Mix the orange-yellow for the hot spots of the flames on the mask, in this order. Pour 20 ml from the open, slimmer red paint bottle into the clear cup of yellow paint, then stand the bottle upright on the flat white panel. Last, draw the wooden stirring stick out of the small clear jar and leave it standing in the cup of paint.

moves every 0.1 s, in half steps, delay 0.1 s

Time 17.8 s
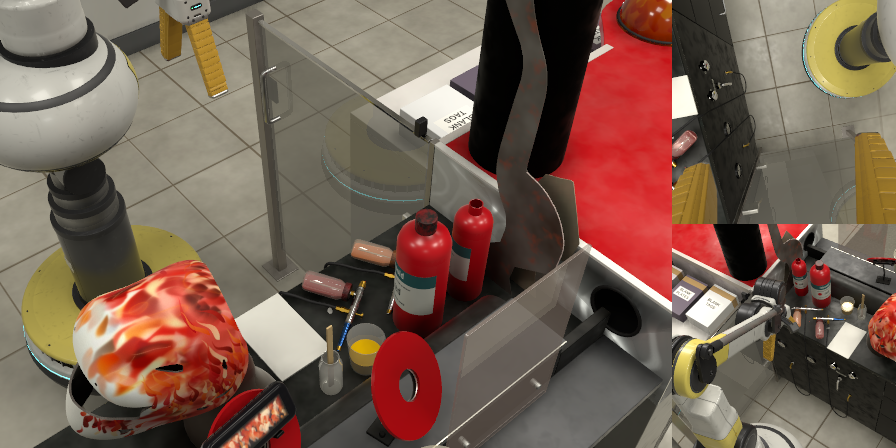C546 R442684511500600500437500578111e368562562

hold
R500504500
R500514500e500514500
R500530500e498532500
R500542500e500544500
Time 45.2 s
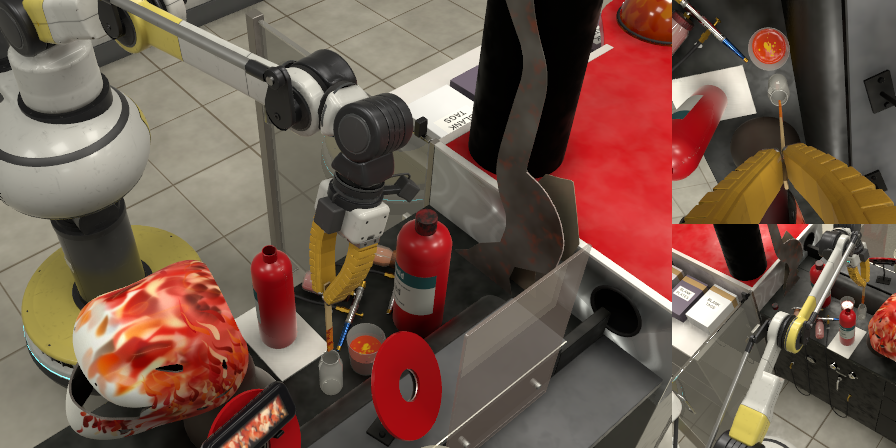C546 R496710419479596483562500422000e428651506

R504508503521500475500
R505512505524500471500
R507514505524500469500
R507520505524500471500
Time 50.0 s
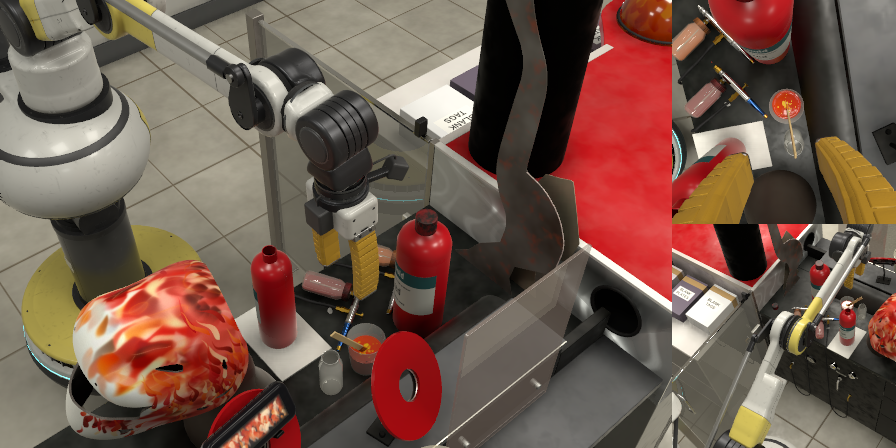C546 R502705427502600502562500422057e423645505

R501478506497500504500
hold
R500500500
hold
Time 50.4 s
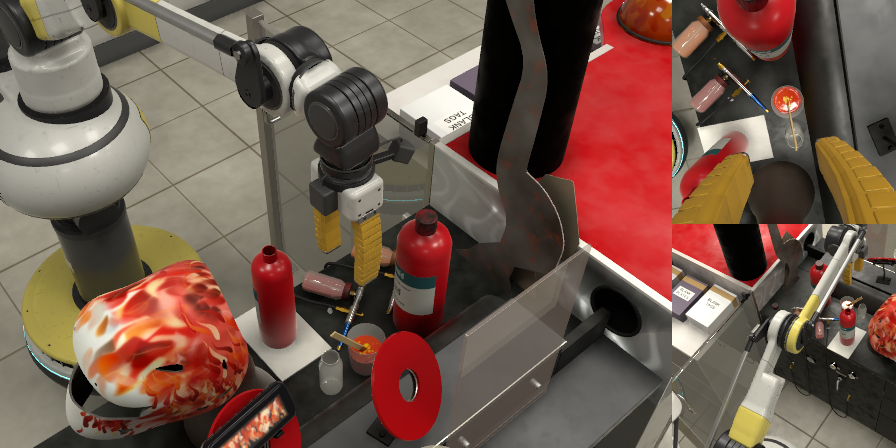C546 R502702427500600500562500422057e424644506

hold
hold
hold
hold
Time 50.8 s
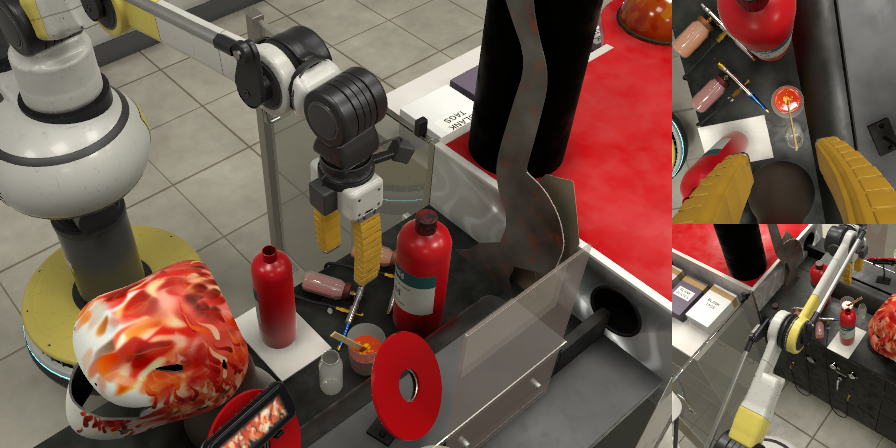C546 R502702428500600500562500422057e424644506

hold
hold
hold
hold
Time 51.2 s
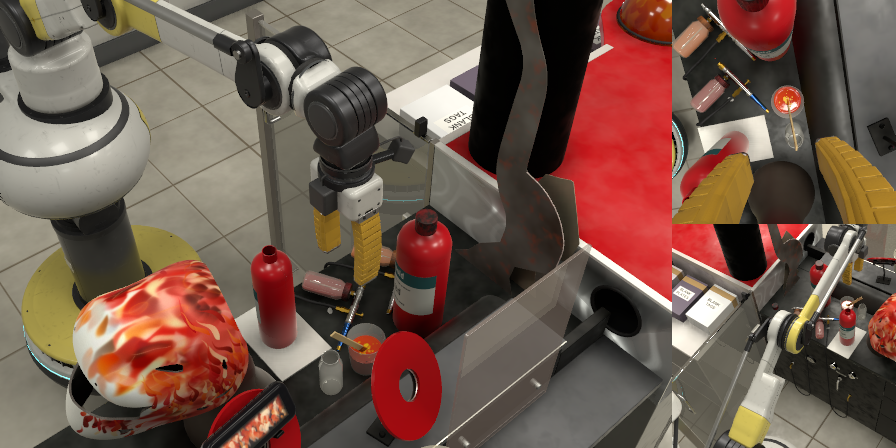C546 R502702428500600500562500422057e424644506

hold
hold
hold
hold
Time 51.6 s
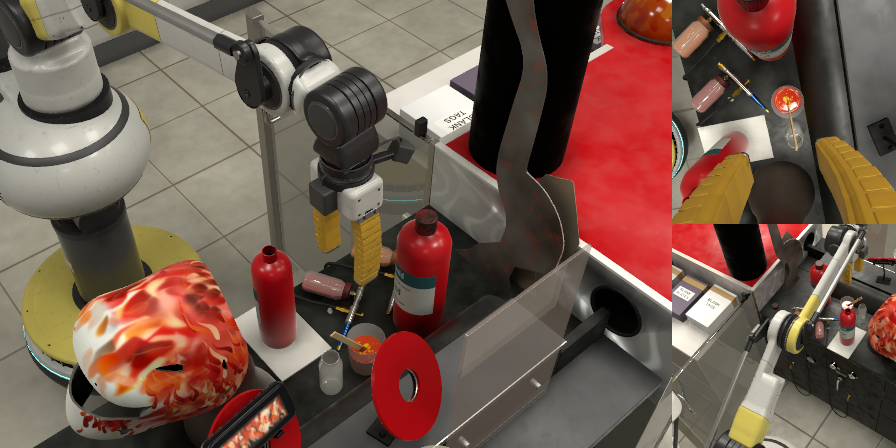C546 R502702428500600500562500422057e424644506

hold
hold
hold
hold
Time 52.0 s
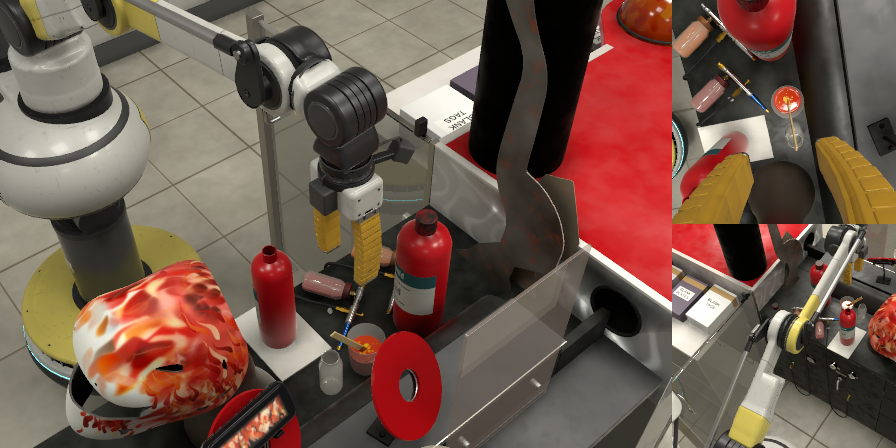C546 R502702428500600500562500422057e424644506

hold
hold
hold
hold
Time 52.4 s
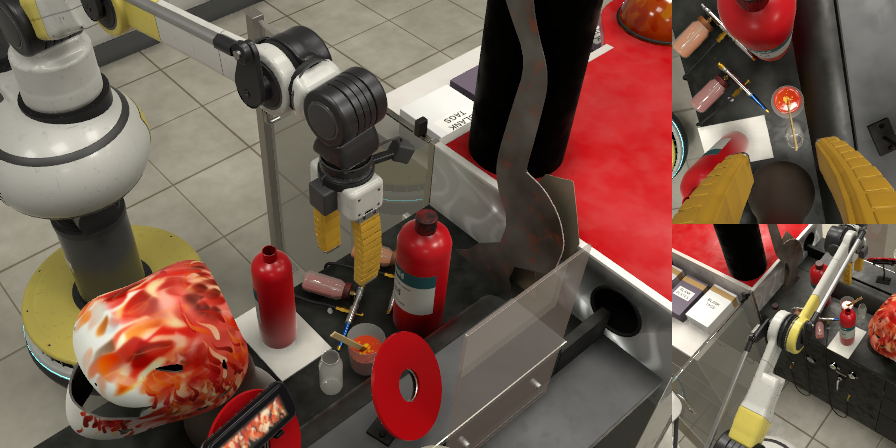C546 R502702428500600500562500422057e424644506

hold
hold
hold
hold
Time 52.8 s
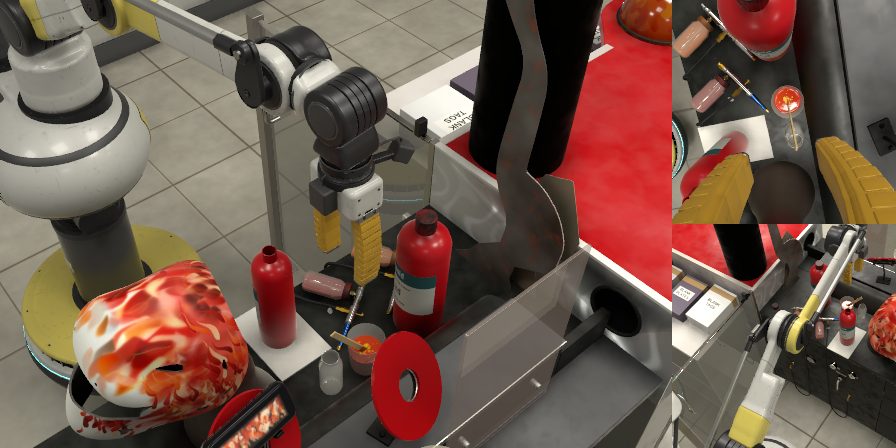C546 R502702428500600500562500422057e424644506

hold
hold
hold
hold
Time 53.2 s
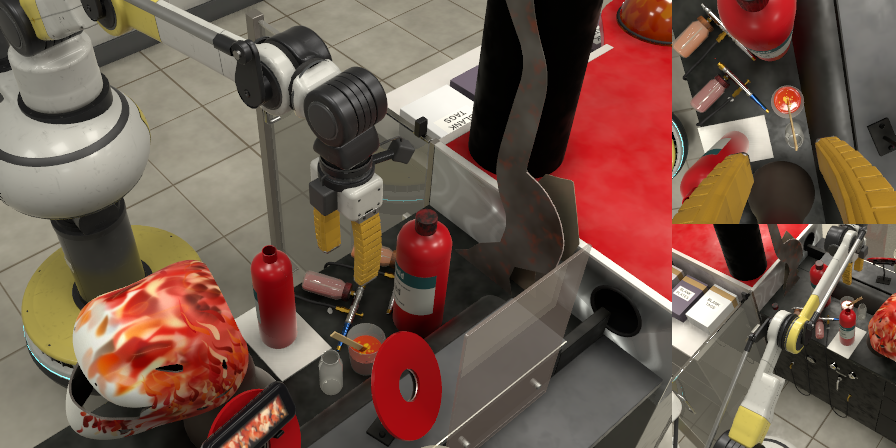C546 R502702428500600500562500422057e424644506

hold
hold
hold
hold
